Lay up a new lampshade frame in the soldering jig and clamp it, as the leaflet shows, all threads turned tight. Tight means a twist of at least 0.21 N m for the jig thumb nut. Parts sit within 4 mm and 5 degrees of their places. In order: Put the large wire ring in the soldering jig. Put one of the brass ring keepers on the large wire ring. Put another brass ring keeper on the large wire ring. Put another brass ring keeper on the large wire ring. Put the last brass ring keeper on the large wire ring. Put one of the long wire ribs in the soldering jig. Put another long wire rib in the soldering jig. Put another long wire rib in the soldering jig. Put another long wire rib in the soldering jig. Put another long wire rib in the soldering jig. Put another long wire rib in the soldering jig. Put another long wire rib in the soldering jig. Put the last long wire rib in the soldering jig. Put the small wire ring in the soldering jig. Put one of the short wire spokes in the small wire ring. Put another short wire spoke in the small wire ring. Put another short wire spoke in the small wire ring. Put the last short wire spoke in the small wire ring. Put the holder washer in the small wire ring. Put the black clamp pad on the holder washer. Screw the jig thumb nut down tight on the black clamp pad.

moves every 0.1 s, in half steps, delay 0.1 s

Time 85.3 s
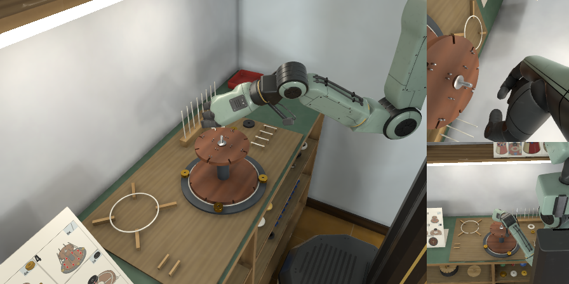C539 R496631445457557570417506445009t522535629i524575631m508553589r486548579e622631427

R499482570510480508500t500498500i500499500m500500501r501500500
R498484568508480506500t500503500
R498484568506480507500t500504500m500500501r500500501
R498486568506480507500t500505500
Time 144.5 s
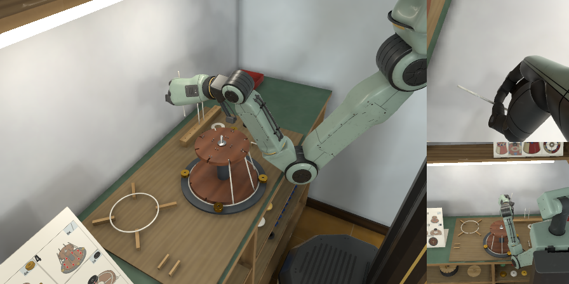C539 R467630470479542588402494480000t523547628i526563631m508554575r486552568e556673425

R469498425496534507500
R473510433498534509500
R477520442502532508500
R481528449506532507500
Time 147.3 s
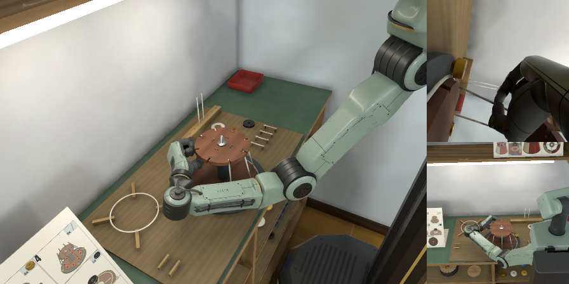C539 R482670446562524575431471566000t523547628i526563630m508554575r486552568e551667407

hold
hold
hold
Rt500503499i500497499
Rt500499500i500499500
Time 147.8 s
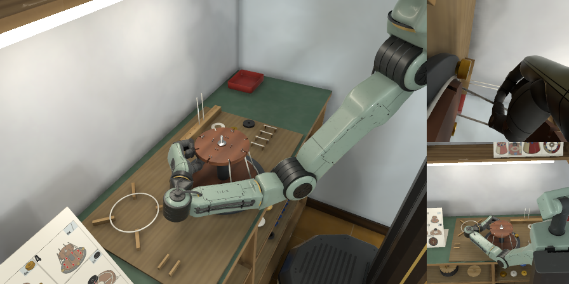C539 R482670446562524575431471566000t523547628i526563630m508554575r486552568e551667407

R500500500i500501500
Rt500499500
Rt500499500i500502500
Rt500496500i499506500m500499505r500498504
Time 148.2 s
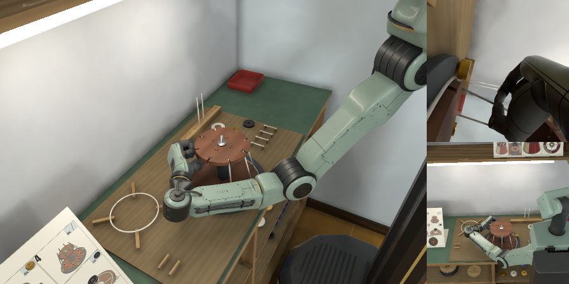C539 R482670446562524575431471566000t522546628i526564631m508554575r486552568e551667407

Rt500493500i499509500m500498508r500499506
Rt500493500i499508500m500499510r500499506
Rt500496500i499505500m500499508r500499507
Rt500499500m500500506
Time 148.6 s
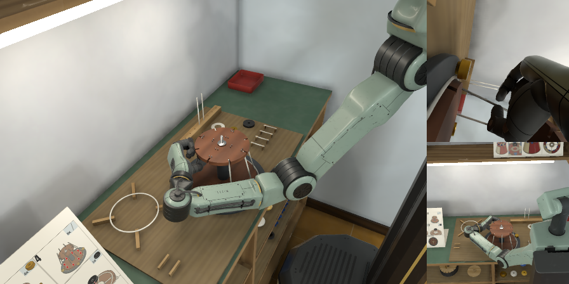C539 R482670446562524575431471566004t522539628i524573631m508553584r486550574e551667407

Rr500499505
Rm500500502
R494500493
R481498480m500500501
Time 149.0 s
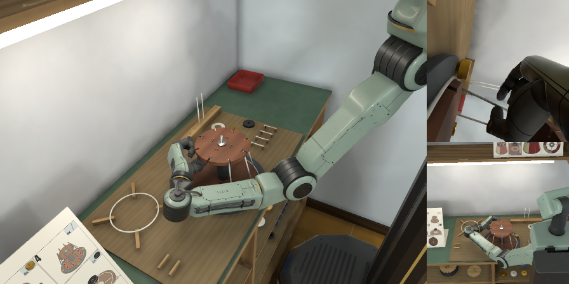C539 R482670446562524575431471566005t522539628i524574631m508552589r486549580e550666407

R467490467500498500500
R453478458498494500500
R448456464494486501500
R450432480492476500500
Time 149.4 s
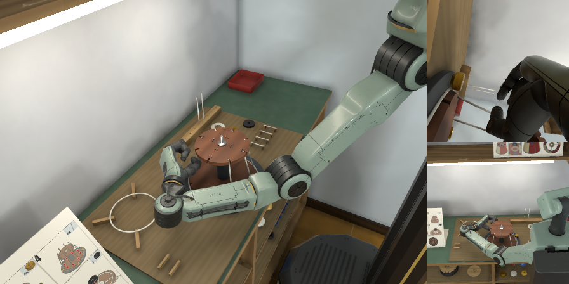C539 R473667438559524577429472564005t522539628i524574631m508552589r486549580e543658402

R462420495491468498500
R474420511491466498500
R486428520491468498500
R495434528493468498500
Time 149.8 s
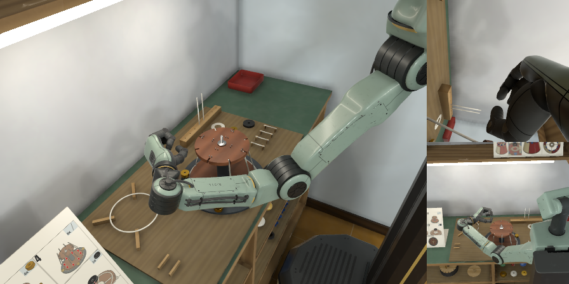C539 R464650438541529586415477548005t522539628i524574631m508552589r486549580e546661403

R502438533495466495500
R510442539494466493500
R515446544496466493500
R518454549497466495500
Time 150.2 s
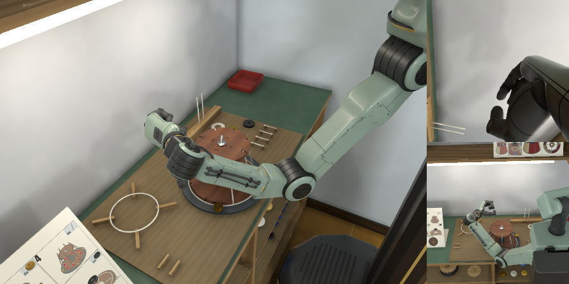C539 R464637446519533592405483526005t522539628i524574631m508552589r486549580e552668408

R523462552498466492500
R529470557500466492500
R532480562500466492500
R535490567500466492500
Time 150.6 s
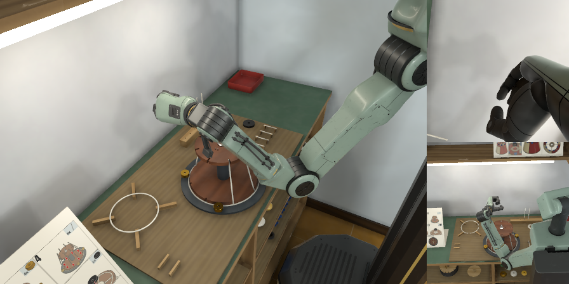C539 R469629458496534594401489500005t522539628i524574631m508552589r486549580e558674417

R538504571502468491500
R542522576506468492500
R542538578507470494500
R540554577507474496500
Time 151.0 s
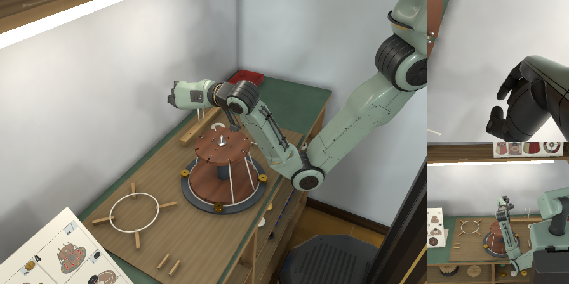C539 R476632474475532591403496475005t522539628i524574631m508552589r486549580e571682430

R534568570509478496500
R525582560510484498500
R517588551508490500500
R509594545509492502500
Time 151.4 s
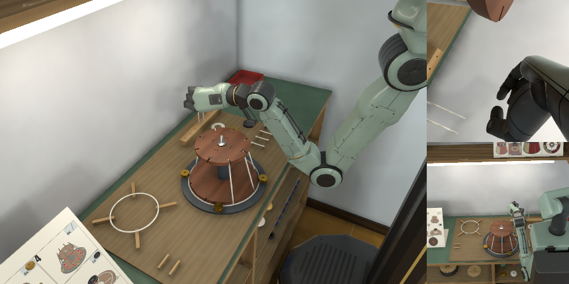C539 R482647488462527588408500461005t522539628i524574631m508552589r486549580e592689434

R503596538509496504500
R497596530509500504500
R490584527509502504500
R483556533
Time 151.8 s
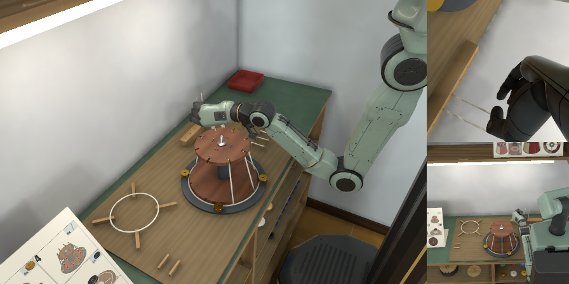C539 R482667496460521589409500459005t522539628i524574631m508552589r486549580e604691431

R479528538502500501500
R478510536
R486504528
R493498514
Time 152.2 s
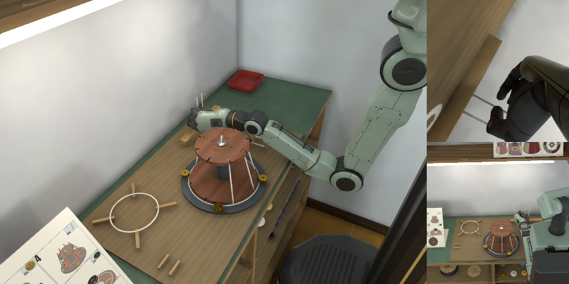C539 R478673504460518590409500459005t522539628i524574631m508552589r486549580e601690433

hold
hold
Ri500499500
Rt500504500i500495500
hold
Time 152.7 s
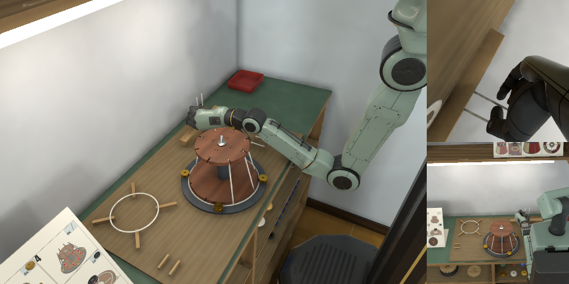C539 R478673505460518590409500459005t522539628i524574631m508552589r486549580e600690433

Rt500504500i501495500
Rt500503500i501495500
Ri501495500
Rt500503500i501495500
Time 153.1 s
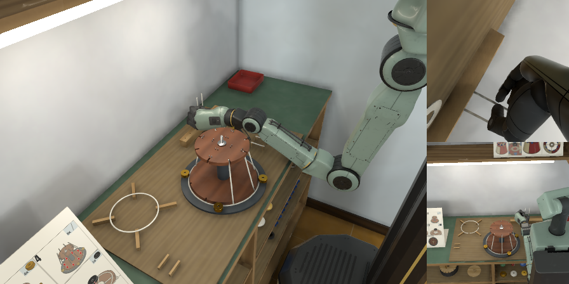C539 R478673505460518590409500459000t522544628i525567631m508552589r486549580e600690433

Rt500503500i500496500
Rt500504500
Rt500504500
Rt500499500i500499499
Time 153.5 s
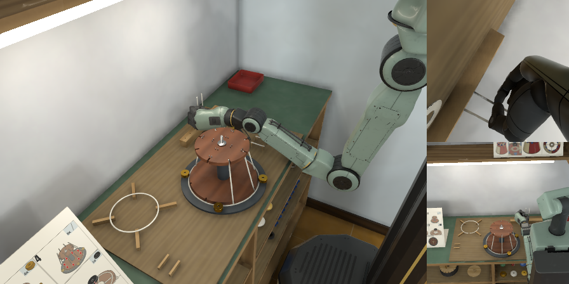C539 R478673505460518590409500459000t522546629i525563631m508552589r486549580e600690433

Rt501501499i501496498m500500499r500500499
Rt500503497i501494496m500500496r500500496
Rt500505497i501494497
Rt500506497m500500496r500500496
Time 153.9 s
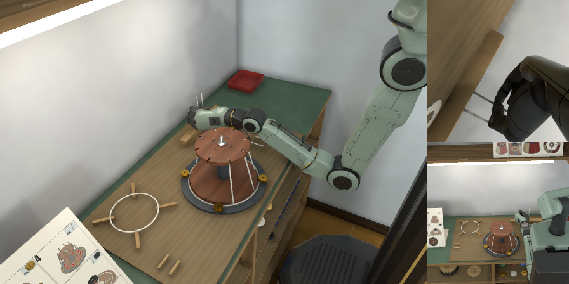C539 R478673505460518590409500459000t522546629i525563631m508552587r486549577e600690433

Rm500500496r500500497
Ri501494497m500500496r500500497
R500498498m500500496r500501497
R501496498
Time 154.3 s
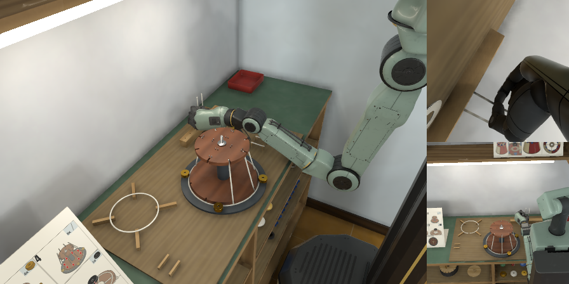C539 R478673505460518590409500459000t522546629i525562631m508553582r486549573e600690433

R501478498m500500496r500501497
R500456498
R501438496498498499500m500500497r500501497
R501426489495496497500m500501498r500501497
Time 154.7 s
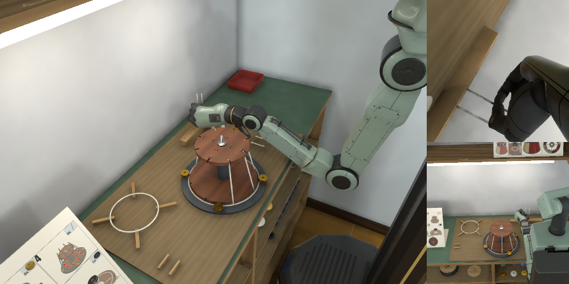C539 R478666505460519590409500459000t522546629i525562631m508553578r486550570e597690435

R502426468488494493500
R503432444479494489500
R498440424474498486500
R488448412474504488500
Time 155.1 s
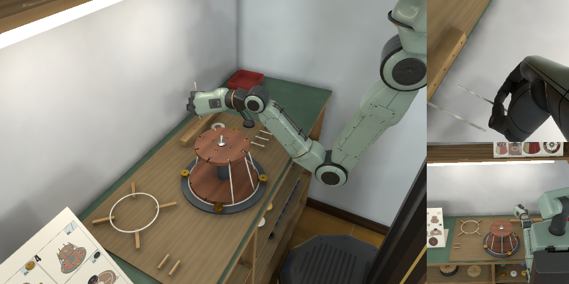C539 R479651495457531585411501455000t522546629i525562631m508554577r486551568e585687438

R479458406479510491500
R472466402482514494500
R467472399485520498500
R465478400488522501500
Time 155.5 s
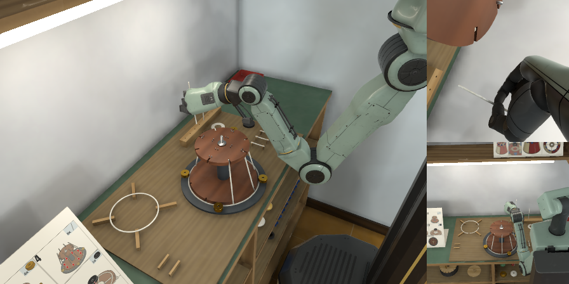C539 R474643475466545582407500462000t522546629i525562631m508554577r486551567e570681432

R464486398493524506500
R462494398496526509500
R462504398500526510500
R463514400507526513500
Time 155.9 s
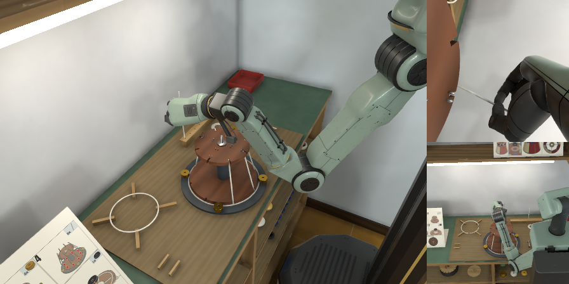C539 R467641453480548585402493481000t522546629i525562631m508554577r486551567e562676418

R468528405514526515500
R475544409518524516500
R493564423521520517500
R515580443523516517500
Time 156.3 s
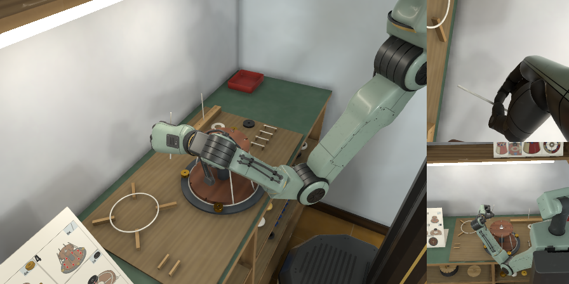C539 R461648432493537592401483499000t522546629i525562631m508554577r486551567e564676406

R537584468519510512500
R551574491514504507500
R552558503507502502500
R543540508
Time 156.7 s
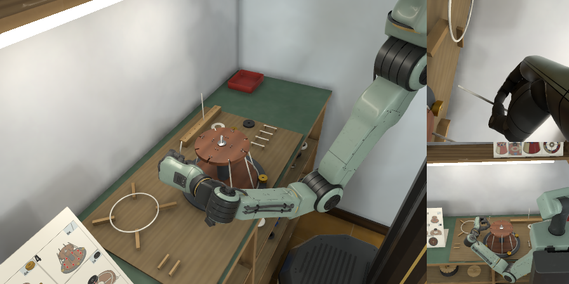C539 R470665427497525597403475503000t522546629i525562631m508554577r486551567e576682408

R526522506500500500500
R511510503
hold
hold
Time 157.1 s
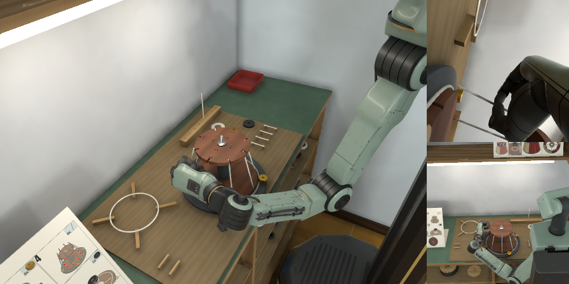C539 R475669428497524597403475503000t522546629i525562631m508554577r486551567e580684409

R505498503500502502500
R512496505
R516498506
R516500504
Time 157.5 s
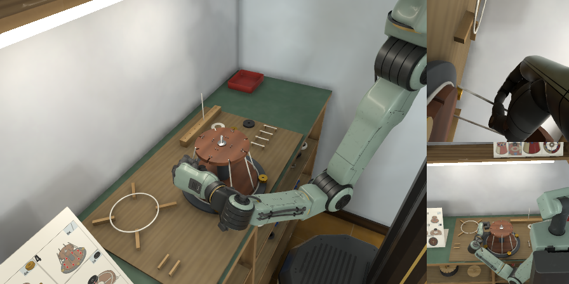C539 R477669429497524597404474504000t522546629i525562631m508554577r486551567e582685410

R509506502
R502510501
R500508500
hold
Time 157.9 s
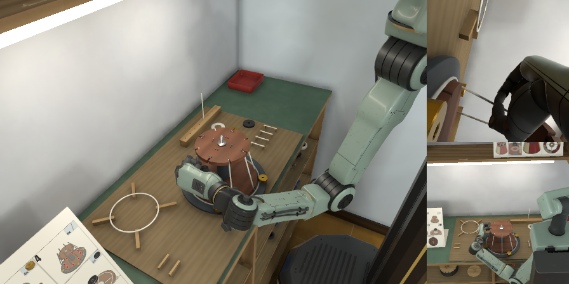C539 R478670429497524597403474504000t522546629i525562631m508554577r486551567e583685410

R500500502
hold
Rt501505498i501496498m500500499
Rt500502499i500499499m500500499
Rt500499500i500501500m500500501
Rm500500501
Rt500498500i500501500
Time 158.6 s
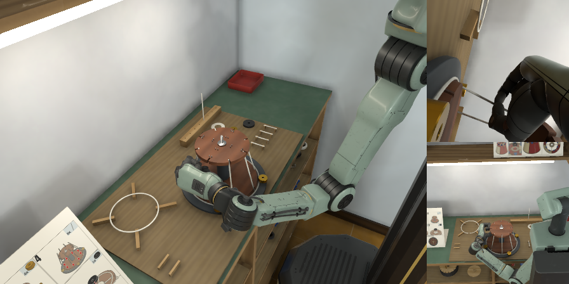C539 R478670429497524597403474504000t522546629i525563631m508554577r486551567e583685410

Rt500498500i500501500
R500500500t500496500i499504500
Rt500494500i499509500m500499504r500499503
Rt500494500i499509500m500500507r500499506
Rm500499509r500499508
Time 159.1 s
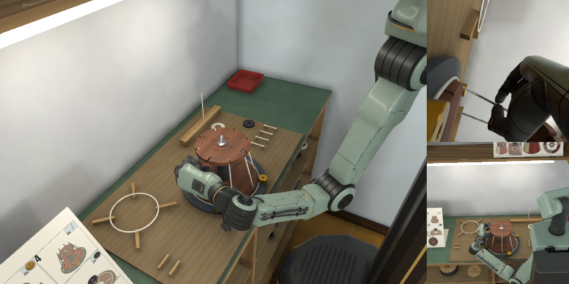C539 R478670429497524597403474504002t522540629i524570631m508553579r486550569e583685410

Rt500499500m500500507r500499507
Rt500501500m500500505r500499506
Rm500500503r500499504
hold
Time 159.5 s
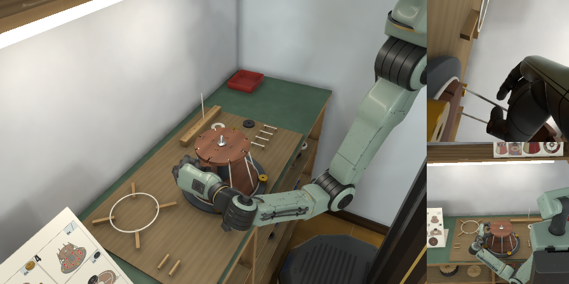C539 R478670429497524597403474504005t522539629i524574631m508553588r486549578e583685410

R499500496m500500502
R500498482
R499494463
R494482444497504497500
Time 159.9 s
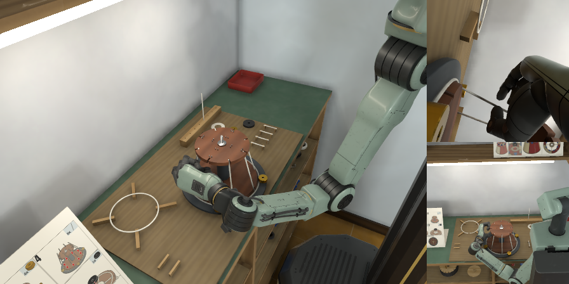C539 R478670426497524597404474504005t522539629i524574631m508552590r486549579e582684409

R488462437496510493500
R482434453493514487500
R479412481489514482500
R483402513485508479500
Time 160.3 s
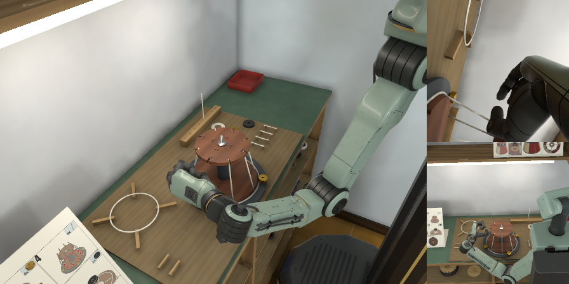C539 R475659415506527596402481512005t522539629i524574631m508553590r486549579e568676398

R491404539483500482500
R501416562482490486500
R509430576483480488500
R516448589483472490500
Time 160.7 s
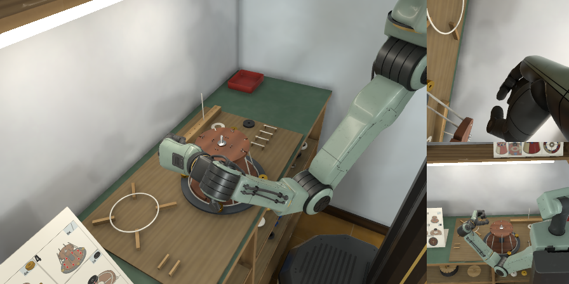C539 R474640425508539592401496510005t522539629i524574631m508553590r486549579e558671400

R520466596486470493500
R523484599491468496500
R525498601493468498500
R525512601498470499500
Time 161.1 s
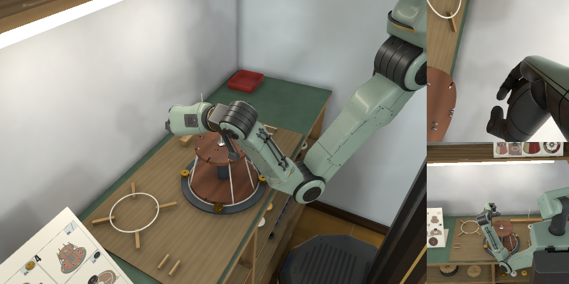C539 R477635445488547587401501486005t522539629i524574631m508553590r486549579e561675415

R525524599500472500500
R524536595502476501500
R523544591505482503500
R518552588507486504500
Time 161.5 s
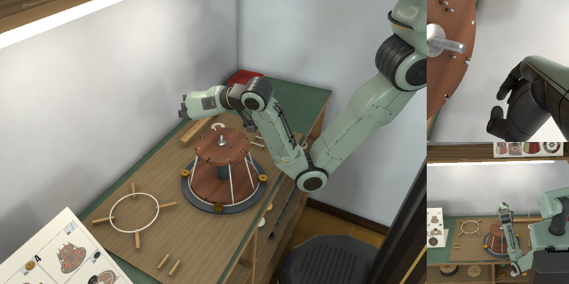C539 R482641467471547584406501466005t522539629i524574631m508553590r486549579e574683430

R515558585510490506500
R512566582512496507500
R509570576515502509500
R503574571518506508500
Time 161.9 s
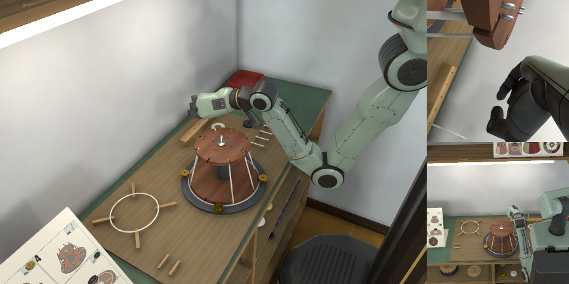C539 R485653485464539585408500461005t522539629i524574631m508553590r486549579e592689433

R500576568521512509500
R495574563523518509500
R492568558522520507500
R488546550517514504500
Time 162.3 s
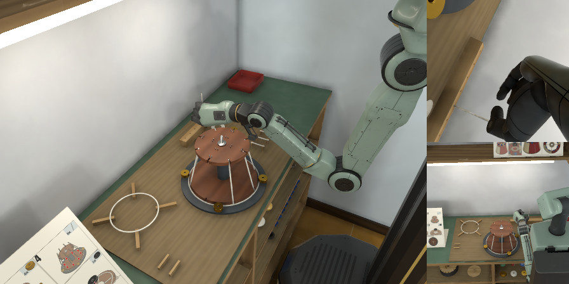C539 R485669501472524593404499471005t522539629i524574631m508553590r486549579e602690431

R485522547509508502500
R486506543
R490502535502500500500
R495500520
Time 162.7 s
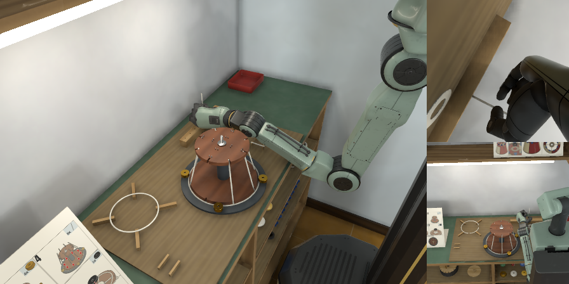C539 R483673511477518596403499477005t522539629i524574631m508553590r486549579e598690434

hold
hold
hold
hold
Rt500501500i500498500
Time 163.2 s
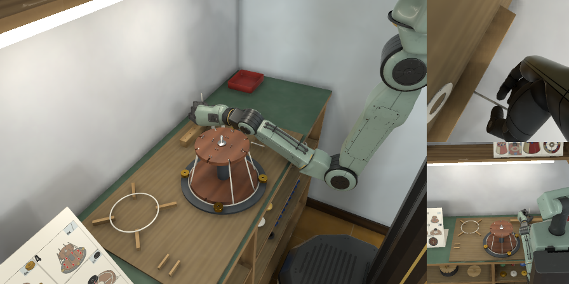C539 R482673513476518596403500476004t522539629i524573631m508553590r486549579e598690434

Rt500504500i500494500
hold
Rt500504500i501494500
Rt500503500i501494499
Rt500503500i501494499
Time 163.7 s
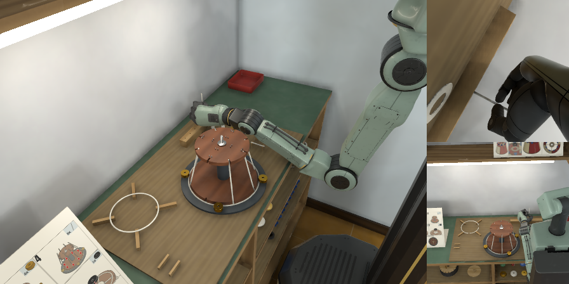C539 R482673513476518596403500476000t522544629i525566631m508553590r486549579e598690434

Rt500503500
Rt500504500
Rt500500499i500499500
Rt500501499i500498499m500500499
